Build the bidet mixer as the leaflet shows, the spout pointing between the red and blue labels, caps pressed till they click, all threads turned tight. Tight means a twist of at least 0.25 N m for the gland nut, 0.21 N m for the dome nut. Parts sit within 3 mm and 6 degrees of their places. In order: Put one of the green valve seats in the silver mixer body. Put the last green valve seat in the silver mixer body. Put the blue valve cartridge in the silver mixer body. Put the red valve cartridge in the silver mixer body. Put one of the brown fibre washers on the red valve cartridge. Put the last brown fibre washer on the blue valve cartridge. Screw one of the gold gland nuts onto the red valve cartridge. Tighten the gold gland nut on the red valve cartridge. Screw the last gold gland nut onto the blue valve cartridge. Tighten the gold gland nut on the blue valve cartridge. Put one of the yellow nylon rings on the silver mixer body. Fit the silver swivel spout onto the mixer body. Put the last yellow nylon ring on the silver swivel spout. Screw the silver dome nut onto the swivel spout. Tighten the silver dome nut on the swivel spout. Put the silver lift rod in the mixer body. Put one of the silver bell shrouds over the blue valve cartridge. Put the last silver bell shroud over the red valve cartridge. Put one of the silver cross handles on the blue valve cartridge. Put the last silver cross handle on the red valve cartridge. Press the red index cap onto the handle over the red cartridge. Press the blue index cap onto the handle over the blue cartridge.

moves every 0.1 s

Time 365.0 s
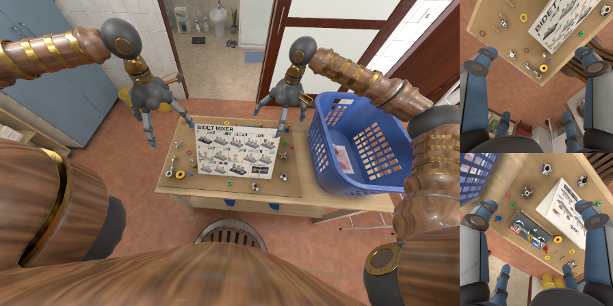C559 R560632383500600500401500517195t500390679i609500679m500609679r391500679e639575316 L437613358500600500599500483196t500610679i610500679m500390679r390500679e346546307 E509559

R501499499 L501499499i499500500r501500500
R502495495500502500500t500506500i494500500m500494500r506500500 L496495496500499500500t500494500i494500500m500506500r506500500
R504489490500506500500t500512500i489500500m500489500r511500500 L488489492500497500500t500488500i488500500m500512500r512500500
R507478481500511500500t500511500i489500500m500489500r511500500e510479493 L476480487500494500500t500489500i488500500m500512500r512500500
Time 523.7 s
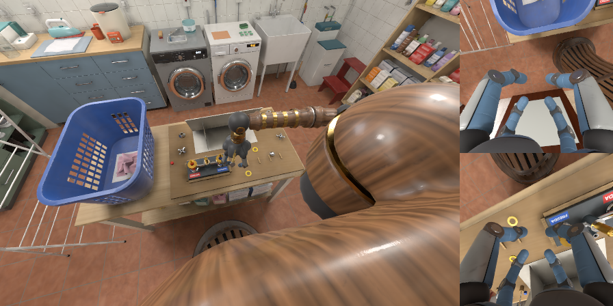C558 R512679351499600500443499582058t500461679i539500679m500539679r461501679e614603353 L354586256500600500568500574060t500540678i540500678m500460679r460500678e352538154 E472558

R544535485499483499500
R541537486499483499500
R532537489500487500500
R522535492500491500500
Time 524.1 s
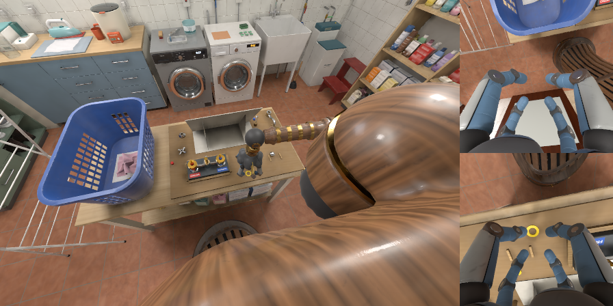C558 R528696345500600500426500567059t500461679i539500679m500539679r461500679e629600341 L354586256500600500568500574060t500540678i540500678m500460679r460500678e352538154 E472558

R512527496
R504518499500499500500
R500509500
hold
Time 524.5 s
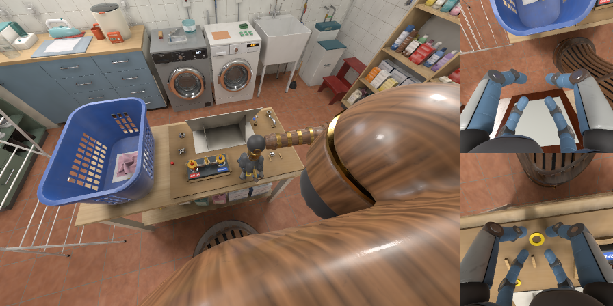C558 R530703345500600500424500565059t500461679i539500679m500539679r461500679e630602339 L354586256500600500568500574060t500540678i540500678m500460679r460500678e352538154 E472558

R501499499
hold
R501500499t500502500i497500500m500498500r503500500
R500505499t500504500i495500500m500495500r505500500
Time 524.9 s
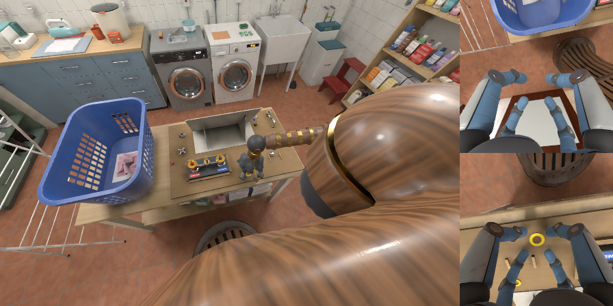C558 R530703345500600500424500565057t500462679i538500679m500538679r462500679e630602339 L354586256500600500568500574060t500540678i540500678m500460679r460500678e352538154 E472558

R500509499t500504500
R501506500500499500500t500504500i495500500m500495500r505500500
R501501500t500504500i495500500m500495500r505500500
R500501499500500500500t500504500i495500500m500495500r505500500
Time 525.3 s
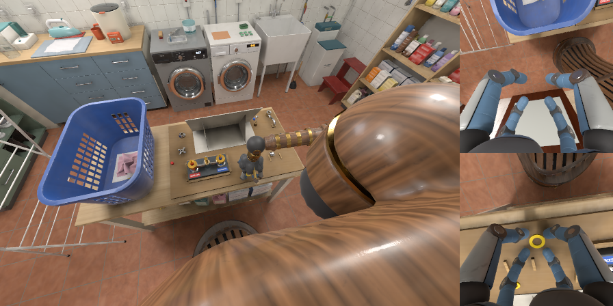C558 R530705345500600500423500564046t500467679i532500679m500532679r467500679e629603339 L354586256500600500568500574060t500540678i540500678m500460679r460500678e352538154 E472558

R500501499t500504500i495500500m500495500r505500500
Rt500504500i495500500m500495500r505500500
Rt500504500i495500500m500495500r505500500
Rt500504500i494500500m500495500r506500500
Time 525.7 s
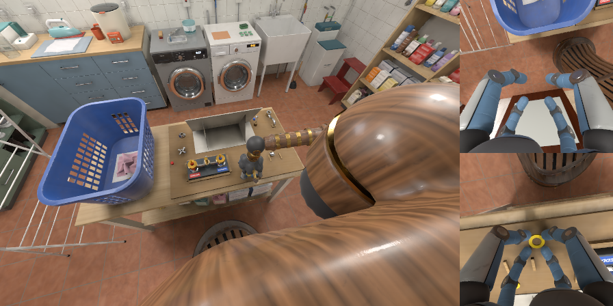C558 R530705345500600500423500564035t500472679i527500679m500527679r471500679e629604339 L354586256500600500568500574060t500540678i540500678m500460679r460500678e352538154 E472558

Rt500504500i494500500m500495500r506500500
Rt500504501i494500500m500495500r506500500
Rt500504501i494500500m500495500r506500500
Rt500505500i494500499m500495500r506500499
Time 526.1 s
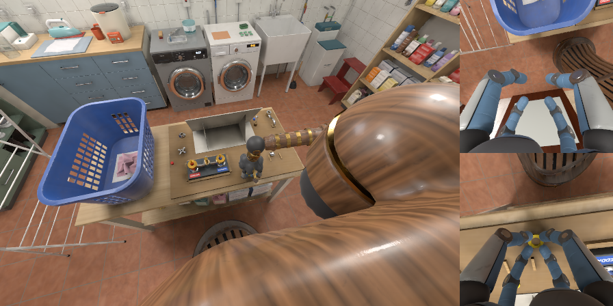C558 R530705345500600500423500564025t500476680i522500680m500522679r476500680e629604339 L354586256500600500568500574060t500540678i540500678m500460679r460500678e352538154 E472558

Rt500506499i496500499m500497499r507500499
Rt500503498i495500497m500496497r505500497
Rt500506497i491500496m500491496r509500496
hold
hold
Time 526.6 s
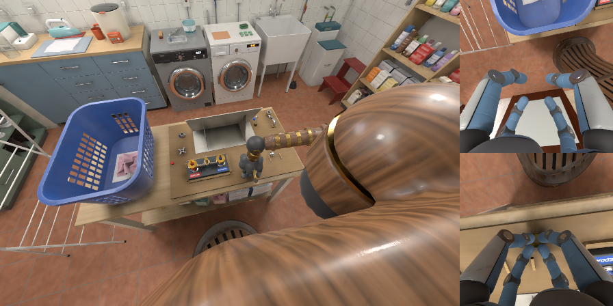C558 R530705345500600500423500564016t500482678i519499679m500518678r480500679e629604339 L354586256500600500568500574060t500540678i540500678m500460679r460500678e352538154 E472558

R502500499
R501497499
R500488500
R497477501r508500496
R487466502
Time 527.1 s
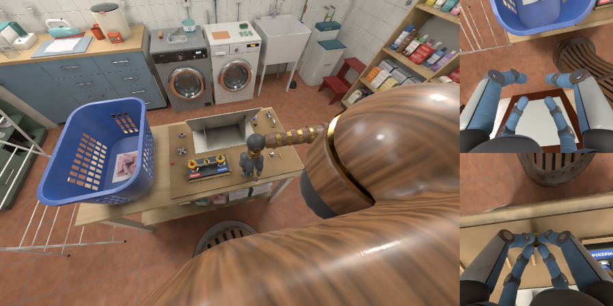C558 R529701345500600500424500564016t500481678i518500679m500517678r480500679e629601340 L354586256500600500568500574060t500540678i540500678m500460679r460500678e352538154 E472558

R474457503
R462457505e467495535
R454461507e455497541
R448466508
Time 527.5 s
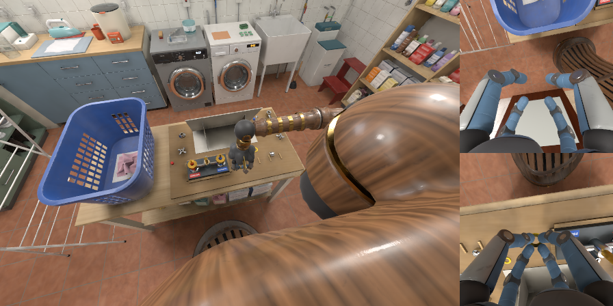C558 R516683347500600500424500564016t500481678i518500679m500517678r480500679e616599354 L354586256500600500568500574060t500540678i540500678m500460679r460500678e352538154 E472558

R446470508
R445473507
R444475507
R449480507e444496525
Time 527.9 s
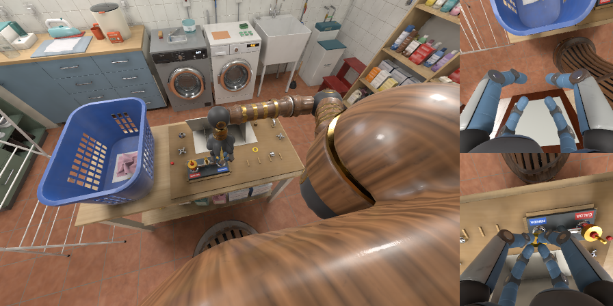C558 R489669351501600499424501564016t500481678i518500679m500517678r480500679e591600369 L354586256500600500568500574060t500540678i540500678m500460679r460500678e352538154 E472558

R456486506e452495519
R465493505e463498512
R474499503
R484506502
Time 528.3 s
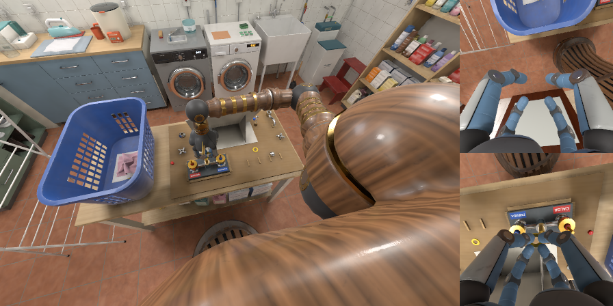C558 R474665353501600499424501564016t500481678i518500679m500517678r480500679e574598375 L355586256500600500568500574060t500540678i540500678m500460679r460500678e353538154 E472558

R492510501
R498510501
R500509500
hold
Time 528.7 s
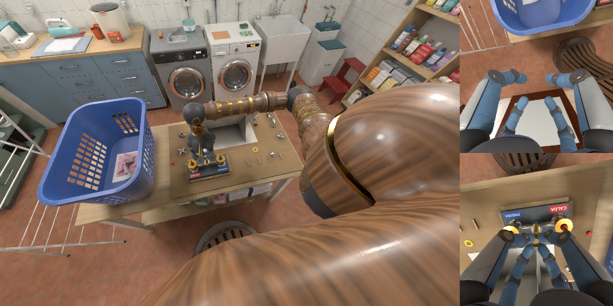C558 R470670354500600500423500564016t500481678i518500679m500517678r480500679e572601375 L355586256500600500568500574060t500540678i540500678m500460679r460500678e352538154 E472558

hold
hold
R500501500
R500503501
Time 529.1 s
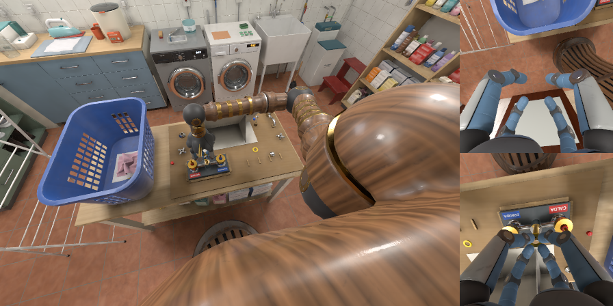C558 R469671354500600500423500564016t500481678i518500679m500517678r480500679e572601375 L355586256500600500568500574060t500540678i540500678m500460679r460500678e352538154 E472558

R500507500
R501510499
R501509499
R501507500
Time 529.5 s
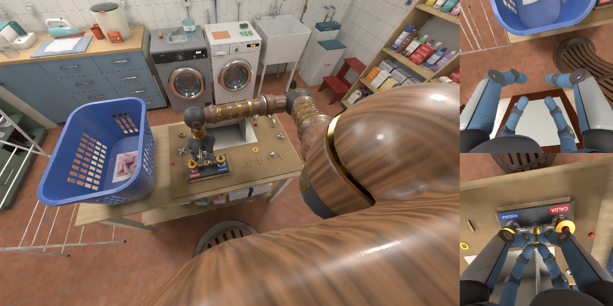C558 R469675354500600500424500564016t500481678i518500679m500517678r480500679e571603374 L355586256500600500568500574060t500540678i540500678m500460679r460500678e352538154 E472558

R501507500
R502508500
R502513500e499502499
R501517500
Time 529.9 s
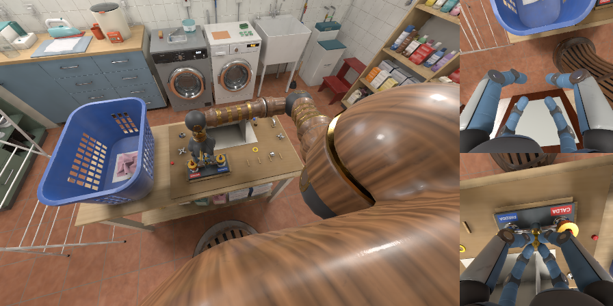C558 R469680354500600500423500564016t500481678i519500679m500517678r480500679e572605373 L355586256500600500568500574060t500540678i540500678m500460679r460500678e352538154 E472558

R501517500
R501516500
R501512500
R501507500
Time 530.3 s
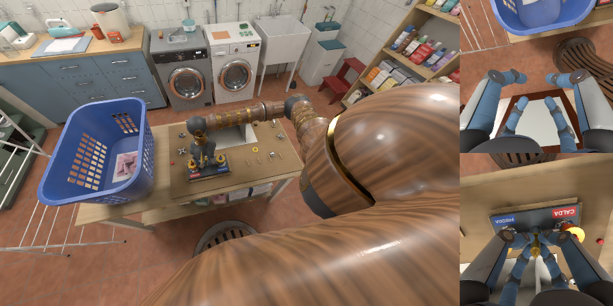C558 R469686354500600500423500564016t500481678i519500679m500517678r480500679e571608372 L354586256500600500568500574060t500540678i540500678m500460679r460500678e352538154 E472558

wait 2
R501501500r507500496
Rt500498500i499500498m500501499r501500498
Rt500487500i512500499m500513500r489500499
Rt500480501i520500500m500521501r481500500
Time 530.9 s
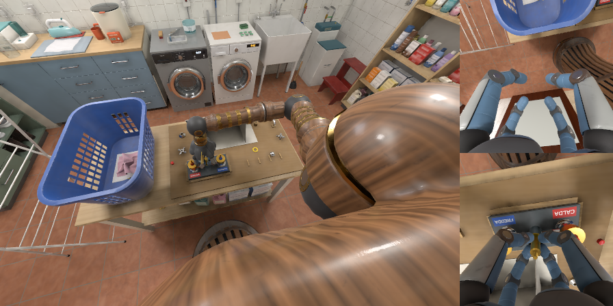C558 R469686355500600500423500564021t500478678i520500678m500519677r479500677e572608372 L355586256500600500568500574060t500540678i540500678m500460679r460500678e352538154 E472558

R501498499t500481501i520500501m500521501
R501493499t500490500r488500501
R502484499t500497500
R502475500
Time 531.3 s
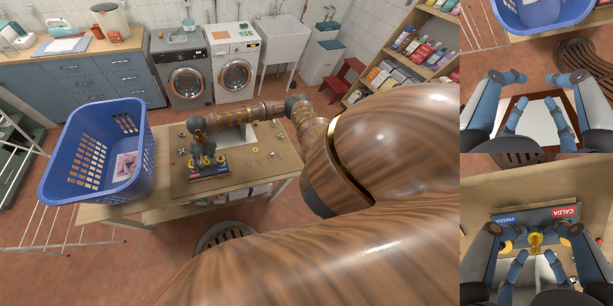C558 R469684354500600500423500564059t500460679i539500679m500539678r461500678e572607372 L355586256500600500568500574060t500540678i540500678m500460679r460500678e352538154 E472558

R503461502e499481508
R506450505e502474510
R516450515e514472507
R526455525e526472503
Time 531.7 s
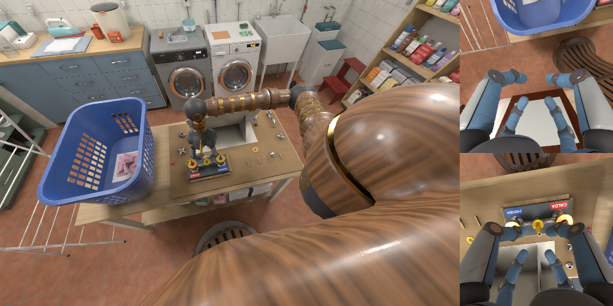C558 R472663358500600500424500564060t500460679i540500679m500540679r460500679e576597375 L355586256500600500568500574060t500540678i540500678m500460679r460500678e353538154 E472558

R533460532499499500500
R536464535500498500500
R537467537
R536468537500499499500e531476493
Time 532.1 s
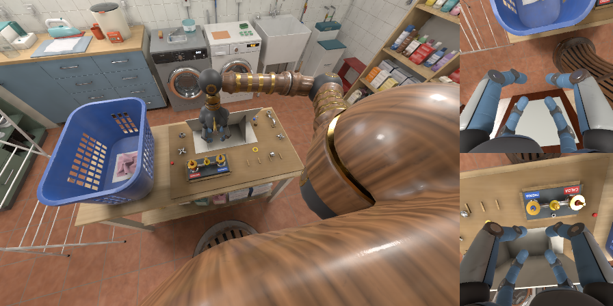C558 R487647373499600500422499563060t500460679i540500679m500540679r460500679e591586373 L355586256500600500568500574060t500540678i540500678m500460679r460500678e352538154 E472558

R536469537e530476492
R537470537500499499500e527479491
R539473538e525481490
R540477540500499500500e523485489
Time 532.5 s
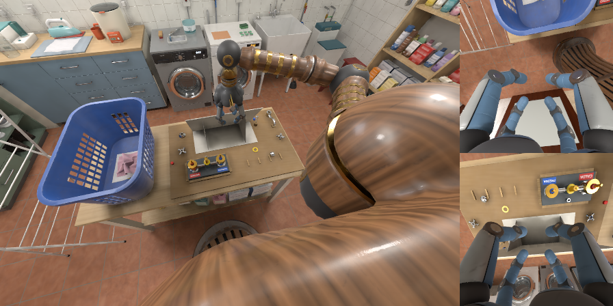C558 R501635388500600500421500562060t500460679i540500679m500540679r460500679e605576368 L354586256500600500568500574060t500540678i540500678m500460679r460500678e352538154 E472558

R541483541e523487488
R542490542501499500500
R542498543501499499500
R541505542501499499500e513499491
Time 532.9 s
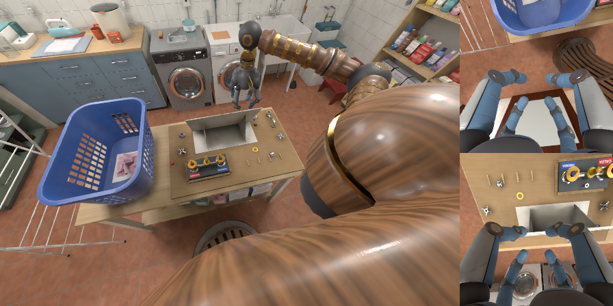C558 R522629409500600499420500560060t500460679i540500679m500540679r460500679e614573363 L354586256500600500568500574060t500540678i540500678m500460679r460500678e352538154 E472558

R540513541e511501492
R540520539501499499500e507506494
R538527538e503512496
R535532536501499500500e501513497
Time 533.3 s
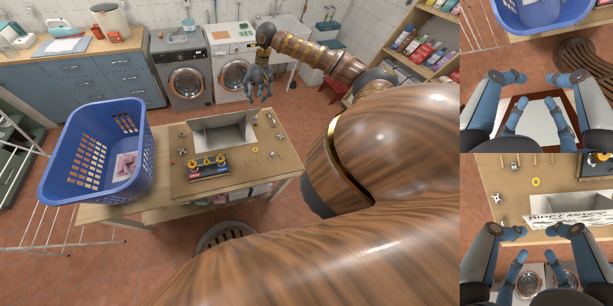C558 R537635425500600499419501559060t500460679i540500679m500540679r460500679e618576359 L354586256500600500568500574060t500540678i540500678m500460679r460500678e352538154 E472558

R533536534e498514499
R533538533e496515500
R532540532502499499500e493516502
R531539532e490515504
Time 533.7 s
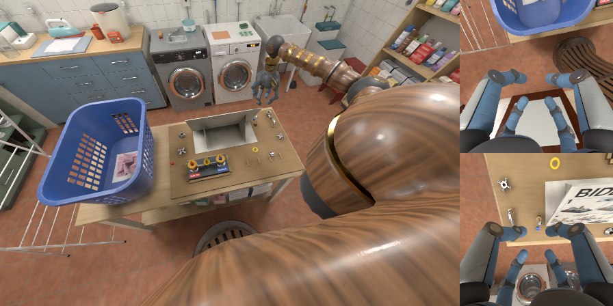C558 R554654442499600498418500558060t500460679i540500679m500540679r460500679e616582359 L354586256500600500568500574060t500540678i540500678m500460679r460500678e352538153 E472558

R531539532502499499500e487515506
R530541532e483516508
R529542531501499500500e478516511
R527543529e474516512
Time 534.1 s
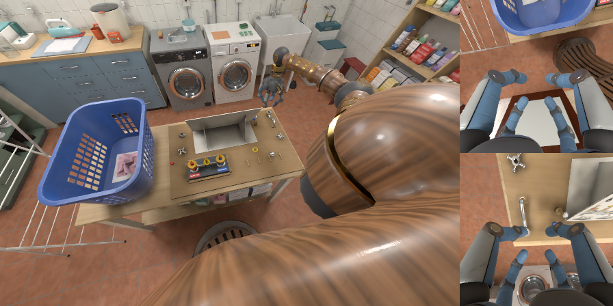C558 R568672457499600498417500556060t500460679i540500679m500540679r460500679e609588363 L354586256500600500568500574060t500540678i540500678m500460679r460500678e352538153 E472558

R522543523502499499500e474517511
R516542516e475517509
R508532508
R501522502
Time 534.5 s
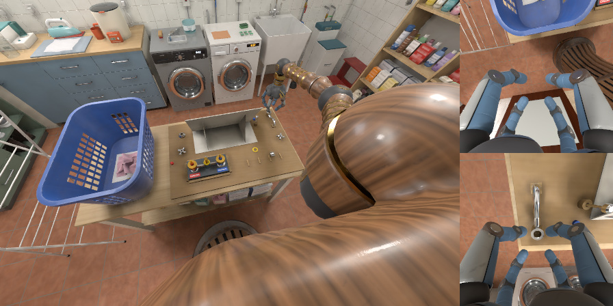C558 R576689465499600498417500555060t500460679i540500679m500540679r460500679e599595366 L354586256500600500568500574060t500540678i540500678m500460679r460500678e352538153 E472558

R499510500
R499503498
hold
hold
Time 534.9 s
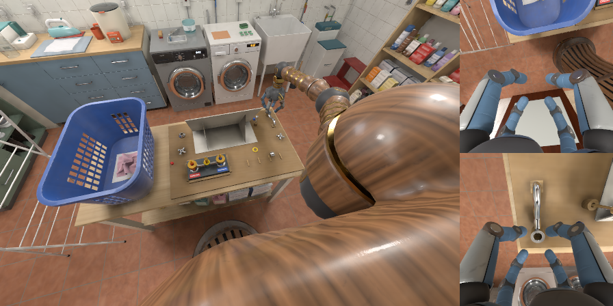C558 R576692465500600499417500555060t500460679i540500679m500540679r460500679e599597366 L354586256500600500568500574060t500540678i540500678m500460679r460500678e352538153 E472558

hold
hold
R499499499
R498499499
hold
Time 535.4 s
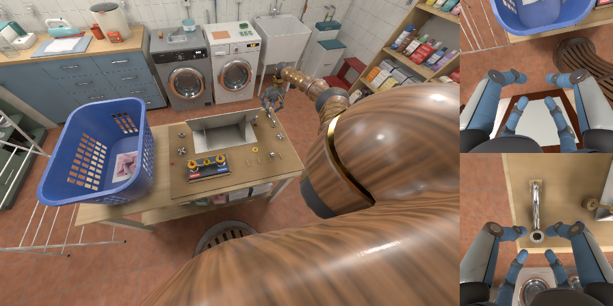C558 R576692465500600500417500555060t500460679i540500679m500540679r460500679e598597366 L354586256500600500568500574060t500540678i540500678m500460679r460500678e352538153 E472558

hold
hold
R500507498t500505500i495500500m500496500r504500500
R500515498
R499520499t500505500m500496500r504500500
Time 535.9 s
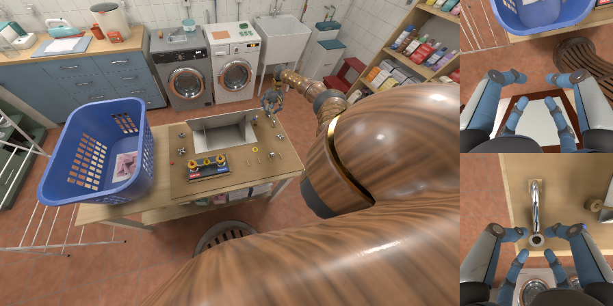C558 R575697465500600500417500555053t500464679i536500679m500537679r463500679e597599366 L354586256500600500568500574060t500540678i540500678m500460679r460500678e352538153 E472558

R499519499t500505500i495500500m500496500r504500500
R499516498t500505500i495500500m500496500r504500500
R501510499t500505500i495500500m500496500r504500500
R501504499t500505500i495500500m500496500r505500500
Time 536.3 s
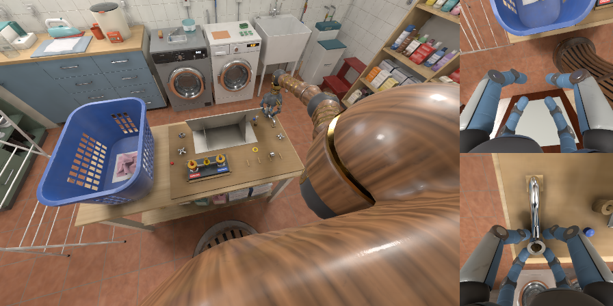C558 R575703465500600499417500555043t500470679i531500679m500533679r468500679e593602366 L354586256500600500568500574060t500540678i540500678m500460679r460500678e352538153 E472558

Rt500505500i495500500m500496500r505500500
Rt500505500i495500500m500496500r505500500
Rt500505500i495500500m500495500r505500500
Rt500501500i495500500m500495500r505500500
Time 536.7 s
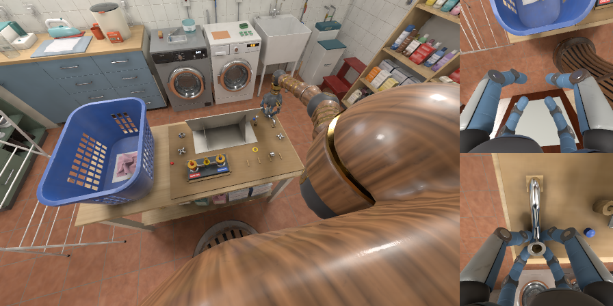C558 R575703465500600500417500555033t500475679i526500680m500528679r473500679e593602367 L354586256500600500568500574060t500540678i540500678m500460679r460500678e352538153 E472558

R500499499500499500500i500500499m500495500r505500500
Rt500499499i500500499m500495500r505500500
Rt500507497i490500496m500493497r507500497
Rt500512494i483500492m500488493r513500492
Rt500513494i481500491m499486492r514501491
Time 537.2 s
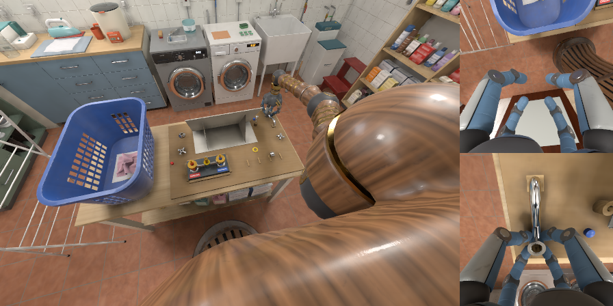C558 R575704465500600500416500555030t500475679i525500679m501525679r476500679e593602367 L354586256500600500568500574060t500540678i540500678m500460679r460500678e352538153 E472558

R500497499r514500492
R499495499t500511495m500486493
R500489499i483499492
R500484499t500513494i481499491m501484492r516500492
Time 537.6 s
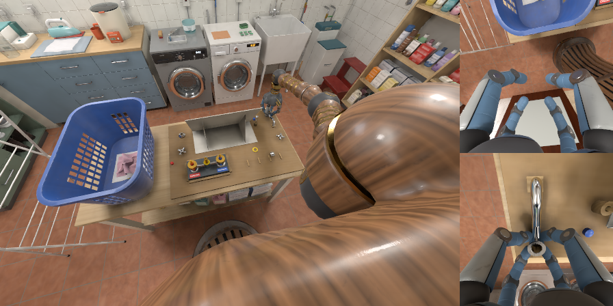C558 R575702465500600499416500555029t500476679i525500679m500525678r476499678e594602366 L354586256500600500568500574060t500540678i540500678m500460679r460500678e352538153 E472558

R500478499t500515493i479499489m501483491r518501491e507488501
R500474499t500516492i477499487m501481489r520501489e508485502
R499469499r520500489
R498464497t500511494i483499491m500487493r513500493
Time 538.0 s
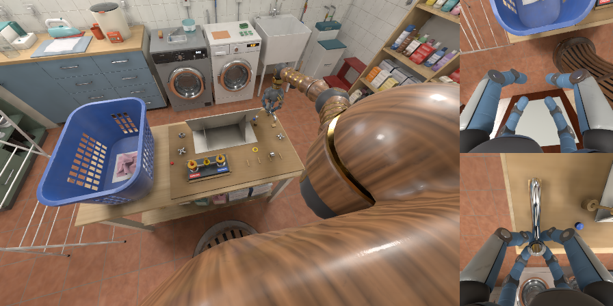C558 R575691465500600500416500555028t500476679i525500679m501525678r476500678e599596366 L354586256500600500568500574060t500540678i540500678m500460679r460500678e352538153 E472558

R494454492500500500500t500513493i481499490m500485492r515500492
R489446486t500514493i478499489m500483492r517500491e520476496
R483444480t500516492i476499487m500481490r520499490e519475496
R478446475499499500500e517478495
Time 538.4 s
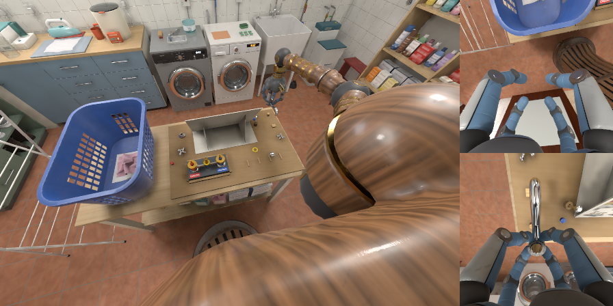C558 R570670459501600501416500555029t500476679i525500679m501525678r476500678e609587363 L354586256500600500568500574060t500540678i540500678m500460679r460500678e352538153 E472558

R474451471e514482495
R470454468498499501500e511482496
R468457466e508482498
R467460464499499501500e506484499
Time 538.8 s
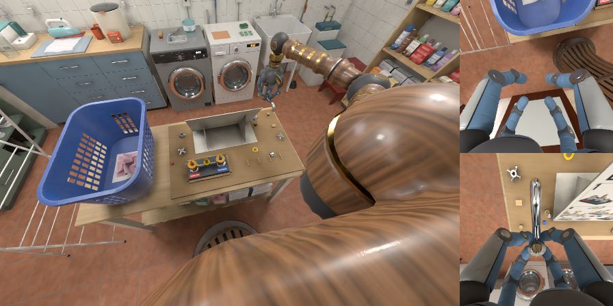C558 R557649446501600501416500554029t500476679i525500679m500525678r476500678e617578359 L354586256500600500568500574060t500540678i540500678m500460679r460500678e352538153 E472558

R466461463e503487500
R466460463498499500500e499484503
R466463462498499500500e495485506
R464466461498499501500e494488506
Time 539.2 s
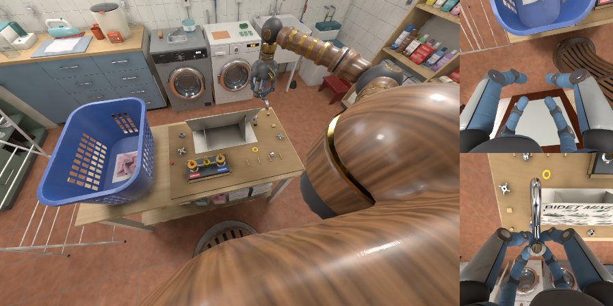C558 R542632430501600501415500552029t500476679i525500679m500525678r476500678e619572359 L354586256500600500568500574060t500540678i540500678m500460679r460500678e352538154 E472558

R462471460498499501500e491489508
R460476458e488491510
R458484455499499500500e486494511
R457492454499498500500e484497512
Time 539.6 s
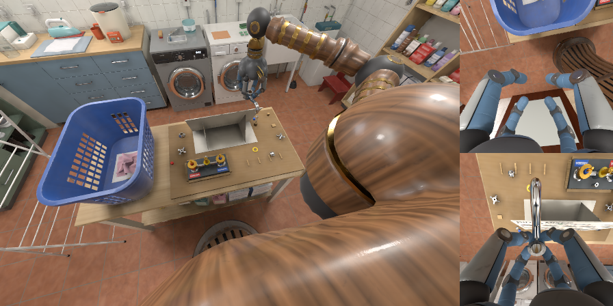C558 R525622412501600501414500551029t500476679i525500679m500525678r476500678e615567362 L354586256500600500568500574060t500540678i540500678m500460679r460500678e352538154 E472558

R457501454e481505513
R458509455498499501500e477510514
R459518457e476513514
R461523458499499501500e474514514
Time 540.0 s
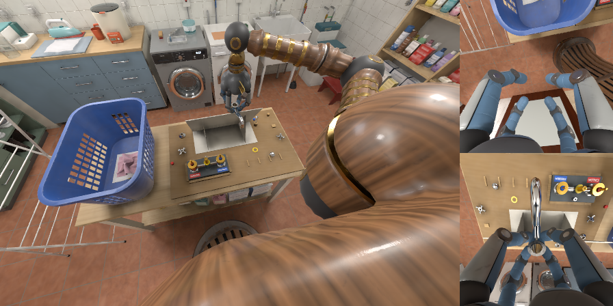C558 R506626393501600501413500550029t500476679i525500679m500525678r476500678e606570368 L354587256500600500568500574060t500540678i540500678m500460679r460500678e352538154 E472558

R463527459e470517514
R464530461499499500500i476498486m501481490e470522513
R465532461e467522512
R465533461499499501500e466523510
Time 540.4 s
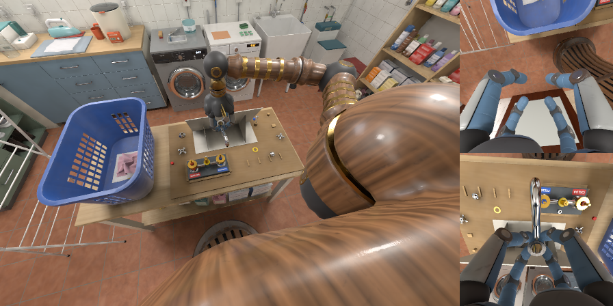C558 R489640375501600501413501549029t500476679i525500679m501525678r476500678e592578374 L354586256500600500568500574060t500540678i540500678m500460679r460500678e352538154 E472558

R467534462499498501500e464522509
R469534464
R473532470
R479528476
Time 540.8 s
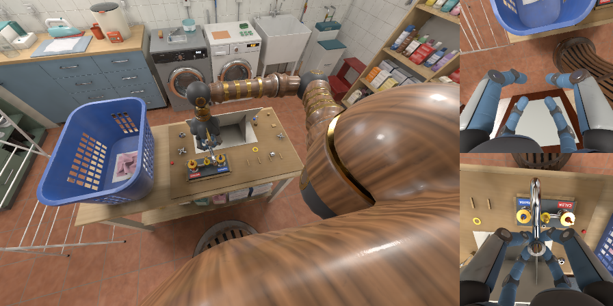C558 R475655360501600500412501548029t500476679i525500679m501525678r476500678e577588377 L355586256500600500568500574060t500540678i540500678m500460679r460500678e353538154 E472558

R486524483500499501500
R491521489
R496517493
R499513496
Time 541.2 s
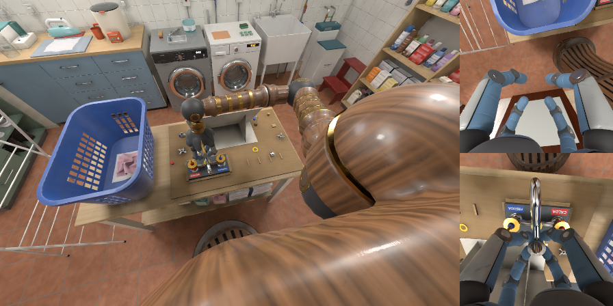C558 R470665354500600500412500547029t500476679i525500679m501525678r476500678e571595377 L355586256500600500568500574060t500540678i540500678m500460679r460500678e353538154 E472558

R501509499
R501506499t501516491r519498489
R501503500t501516491
Rt501516491m502482491r519498490
